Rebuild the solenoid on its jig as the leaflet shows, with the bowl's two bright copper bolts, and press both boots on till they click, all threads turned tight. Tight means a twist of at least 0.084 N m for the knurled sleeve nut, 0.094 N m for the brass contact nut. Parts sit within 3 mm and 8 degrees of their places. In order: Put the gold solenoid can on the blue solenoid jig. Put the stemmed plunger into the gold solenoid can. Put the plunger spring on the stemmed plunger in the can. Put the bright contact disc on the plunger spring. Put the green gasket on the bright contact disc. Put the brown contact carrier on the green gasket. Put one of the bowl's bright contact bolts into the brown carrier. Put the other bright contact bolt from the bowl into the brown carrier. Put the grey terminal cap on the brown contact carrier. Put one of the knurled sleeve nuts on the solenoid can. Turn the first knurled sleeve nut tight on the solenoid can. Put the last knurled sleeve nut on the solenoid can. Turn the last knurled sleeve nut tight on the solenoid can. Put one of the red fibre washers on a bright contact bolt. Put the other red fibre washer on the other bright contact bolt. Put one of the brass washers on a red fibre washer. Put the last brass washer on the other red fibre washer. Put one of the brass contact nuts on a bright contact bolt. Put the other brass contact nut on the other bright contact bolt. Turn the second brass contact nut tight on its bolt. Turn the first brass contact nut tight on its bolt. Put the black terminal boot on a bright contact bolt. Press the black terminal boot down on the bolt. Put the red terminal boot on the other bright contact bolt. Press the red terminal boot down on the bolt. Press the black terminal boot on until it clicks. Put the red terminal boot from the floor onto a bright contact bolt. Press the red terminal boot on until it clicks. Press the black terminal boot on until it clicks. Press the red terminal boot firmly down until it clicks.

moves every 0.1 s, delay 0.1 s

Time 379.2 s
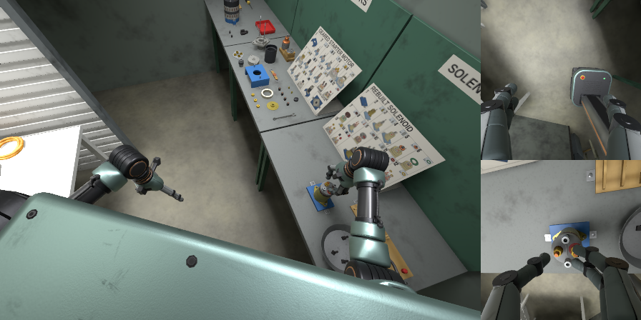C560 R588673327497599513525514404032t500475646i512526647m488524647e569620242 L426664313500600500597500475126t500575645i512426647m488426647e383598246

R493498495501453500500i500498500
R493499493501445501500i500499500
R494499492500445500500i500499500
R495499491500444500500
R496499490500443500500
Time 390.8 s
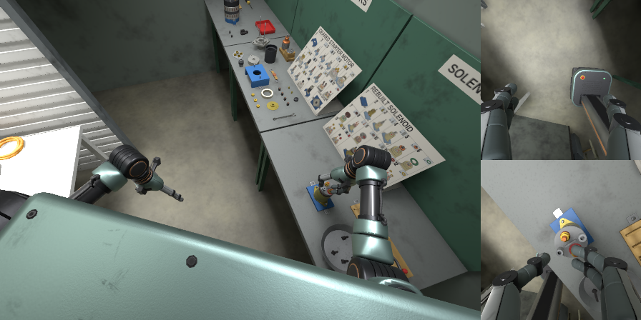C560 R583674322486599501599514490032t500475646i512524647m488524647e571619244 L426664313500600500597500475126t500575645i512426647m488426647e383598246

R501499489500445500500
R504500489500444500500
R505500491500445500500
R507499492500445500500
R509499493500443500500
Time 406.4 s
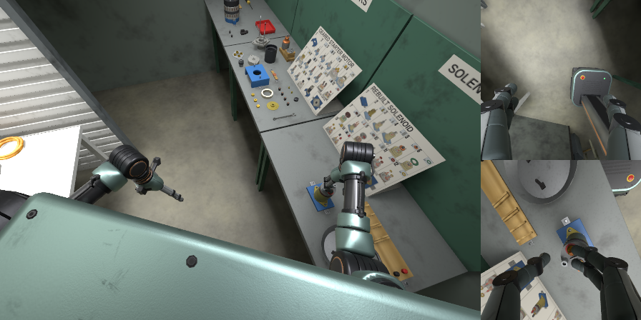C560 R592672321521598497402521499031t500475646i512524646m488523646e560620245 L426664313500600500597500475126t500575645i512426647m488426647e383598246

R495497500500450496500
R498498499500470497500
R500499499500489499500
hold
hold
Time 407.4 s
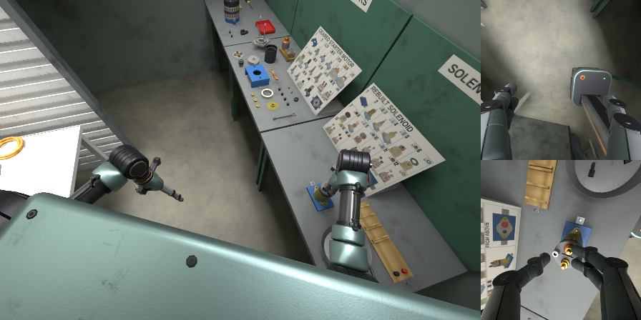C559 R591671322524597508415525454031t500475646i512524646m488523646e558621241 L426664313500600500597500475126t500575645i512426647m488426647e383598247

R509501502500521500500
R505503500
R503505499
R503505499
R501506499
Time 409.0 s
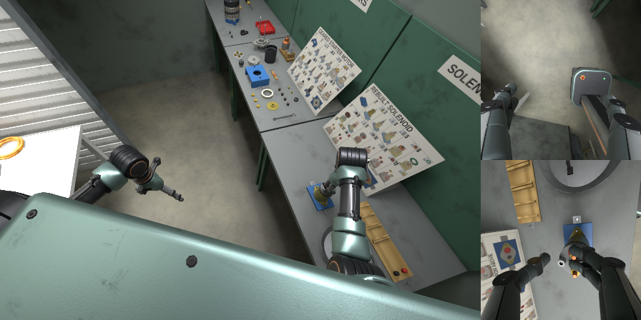C559 R594675323525597500404525484027t500475646i512520646m488519645e560620246 L427664313500600500597500475126t500575645i512426647m488426647e384598247

R500507493500535500500i500509503
R500507493500535500500m500513504
R499507493499535500500i500510502m500514503
R498507493499536500500i500511502m500515503
R498507494499533500500
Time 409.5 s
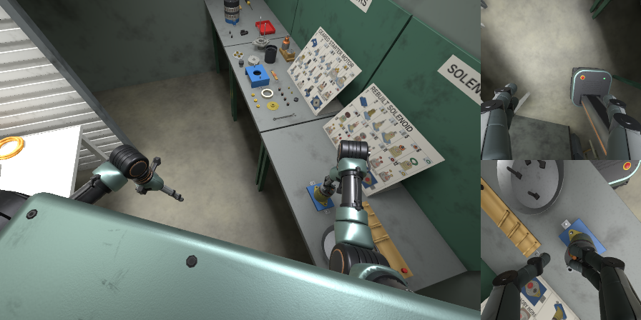C559 R593675320519597484417524551028t500475646i512521646m488520646e564618252 L426664313500600500597500475126t500575645i512426647m488426647e383598247

R498507495499521500500i500512503m500515504
Rm500516504
Ri500512503m500516504
Rm500516504
R499507498499501501500i500513502m500517504
R500504497
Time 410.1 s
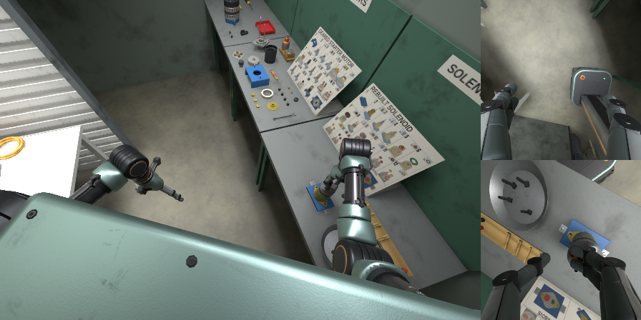C559 R593675319516597481428524565029t500475646i512522647m488522646e565617253 L426664313500600500597500475126t500575645i512426647m488426647e383598247

R501499497i500513502m500517504
R499496498
R496493500
R491491505
R488491509i500504500
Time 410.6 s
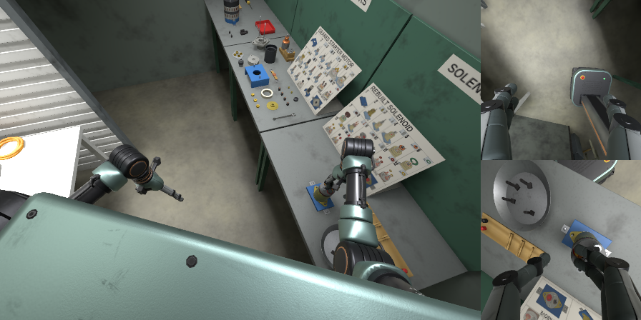C560 R592673318515597480428525565039t500475646i512531648m488532649e563617253 L426664313500600500597500475126t500575645i512426647m488426647e382598247

R492494506i500495499m500494499
Ri500491498m500495499
Ri500491498m500490497
Rm500492498
Rm500494498
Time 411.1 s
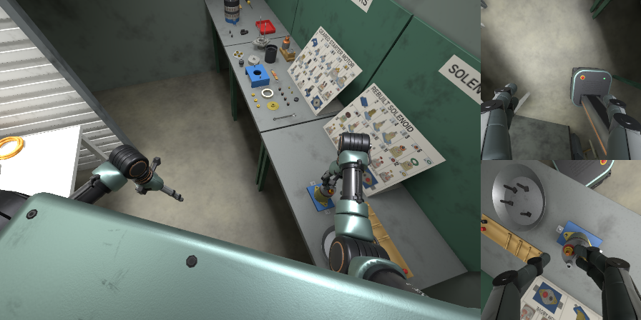C560 R590671320515597480428525565034t500475646i512525647m488528648e563616254 L426664313500600500597500475126t500575645i512426647m488426647e383597246

Ri500499500
hold
R500499499
hold
hold
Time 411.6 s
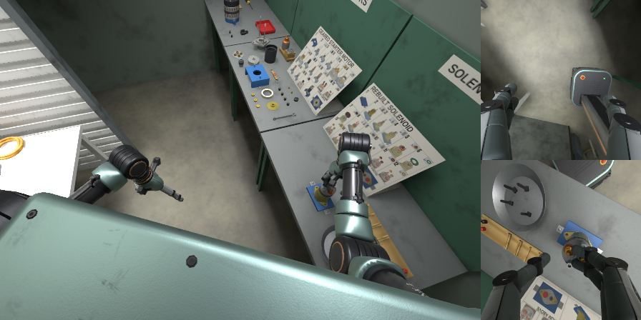C560 R590671320515597480428525565032t500475646i512524646m488524647e563616254 L426664313500600500597500475126t500575645i512426647m488426647e383597246

hold
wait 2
R502500499500482500500
R504500500500463499500
R504499500500457499500
R504499501500457500500
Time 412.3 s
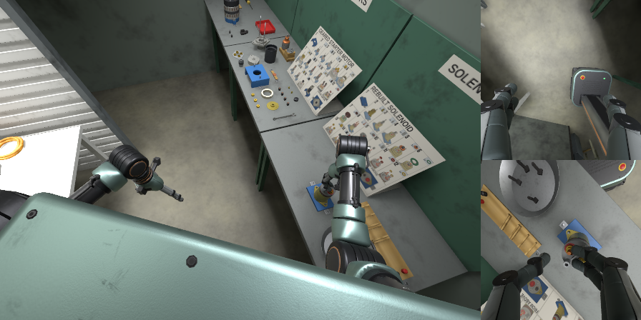C560 R591671321523597488407525528032t500475646i512524646m488524647e560618250 L426664313500600500597500475126t500575645i512426647m488426647e383597246

R503500502500457500500
R503500503500456500500
R503499504500457500500
R502500504500460500500
R502502503500474500500
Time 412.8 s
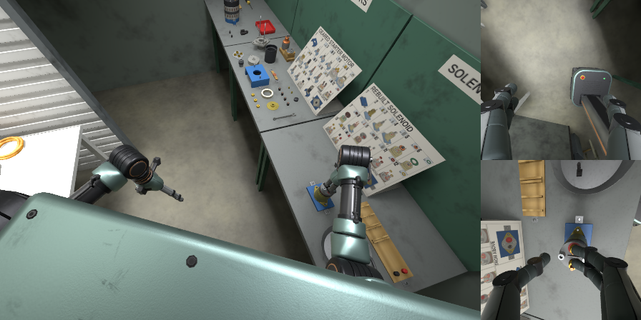C560 R593671324524597507415525453032t500475646i512524646m488524647e559621242 L426664313500600500597500475126t500575645i512426647m488426647e383598246

R502503501
R502505500
R503506501
R502506500
R500506498
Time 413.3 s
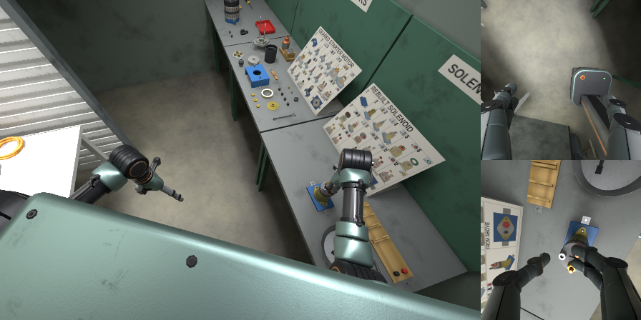C560 R594674325523597510420525446032t500475646i512524646m488524647e561621242 L426664313500600500597500475126t500575645i512426647m488426647e383598246

R498507497
R498508497
hold
R500506498i500503502
Ri500505502m500505502
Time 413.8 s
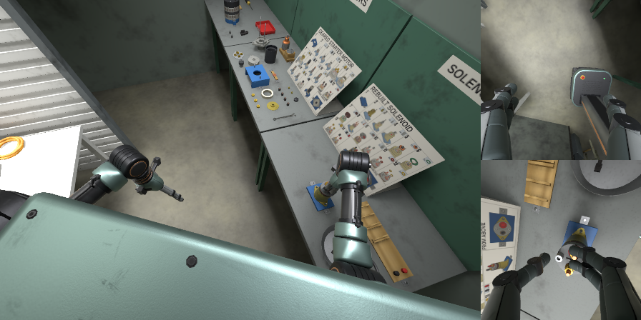C559 R593676325523597510420525446027t500475646i512520645m488520645e561621242 L427665313500600500597500475126t500575645i512426647m488426647e384598247

Ri500506503m500506503
R501506498500502500500m500507503
R502506497500514500500i500507503m500508503
R503506495500528500500i500508503m500508503
R503507494500534500500i500509503m500508503
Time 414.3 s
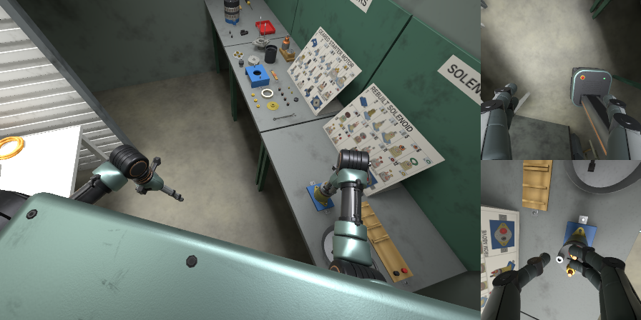C559 R594675324525597505410525464028t500475646i512519646m488521646e561621244 L427664313500600500597500475126t500575645i512426647m488426647e384598247

R502507493500535500500m500508503
R501507493500536500500i500511502
R500507493499536500500i500512502m500508503
R499507493499536500500i500513502
R499507494499534500500i500514502
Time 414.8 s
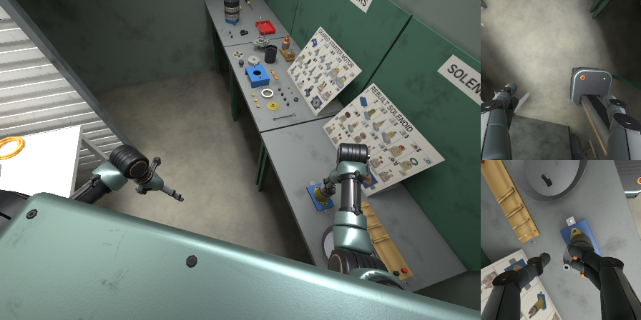C559 R594675321522597490406524525029t500475646i512519646m488523645e562619250 L426664313500600500597500475126t500575645i512426647m488426647e384598247

R499507496499522500500m500508504
R499507498499509500500i500516502
hold
R500507499i500517502m500509505
R500506499498502500500i500518502
R501503498i500519502
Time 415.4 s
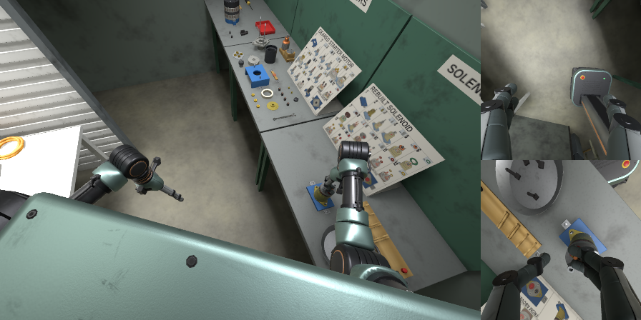C559 R594675320521597487412524541029t500475646i512520647m488523646e563618251 L426664313500600500597500475126t500575645i512426647m488426647e384598247

R501499498i500519501
R500495499i500519500m500508504
R497492500
R491491503m500505502
R488491504i500498500m500497499
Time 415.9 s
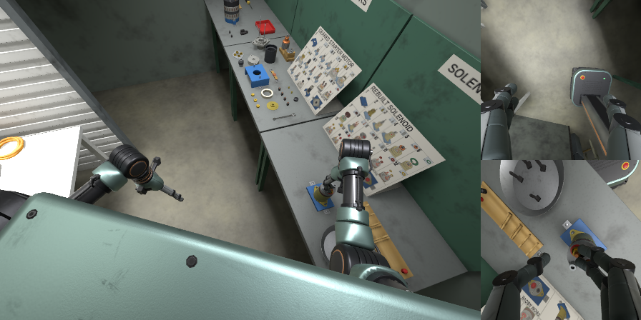C560 R592672320520597485413525542042t500475646i512537647m488532650e561618251 L426664313500600500597500475126t500575645i512426647m488426647e383598246

R491495502i500488500m500494498
Ri500487499m500493497
R501499499i500490499m500495497
hold
hold
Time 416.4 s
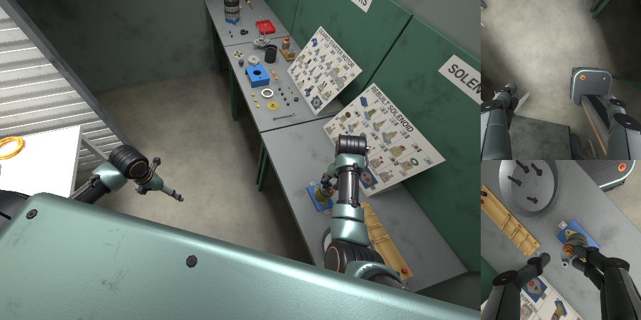C560 R590671321520597485413525542032t500475646i512525646m488524647e560618252 L426664313500600500597500475126t500575645i512426647m488426647e383597246

hold
hold
hold
hold
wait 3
R506500498500488500500
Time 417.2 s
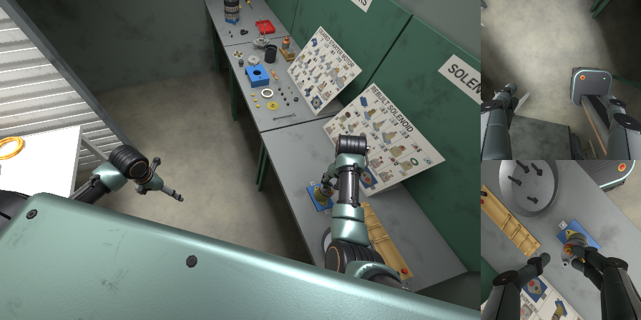C560 R590671321520597485413525542031t500475646i512524646m488524646e560618252 L426664313500600500597500475126t500575645i512426647m488426647e383598246

R511500497500478500500
R510501497500484500500
R506503498
R503505498
R503506498
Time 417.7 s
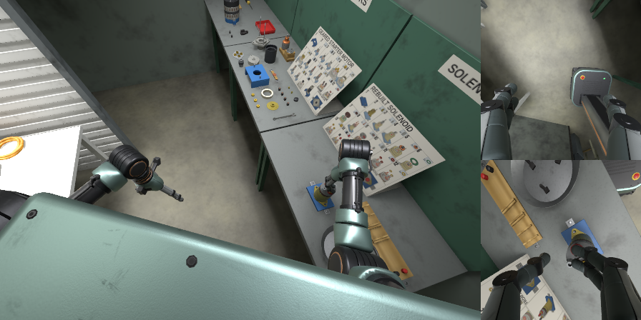C560 R594673320523597489406525523031t500475646i512524646m488524646e562619249 L426664313500600500597500475126t500575645i512426647m488426647e383598246

R501507499
R499507499
R498507499
R498507499m500501501
R499507499i500502501
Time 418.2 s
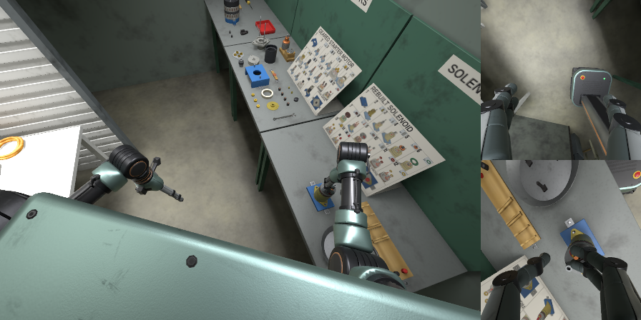C559 R594675321523597489406525523028t500475646i512521645m488520645e562619250 L426664313500600500597500475126t500575645i512426647m488426647e383598247

R500506499500500500500m500505503
Ri500505503
Ri500506503m500508504
R501506498500502500500i500507503m500509504
R501506496499512500500i500508502m500510503
R500506495499523500500i500509502m500511503
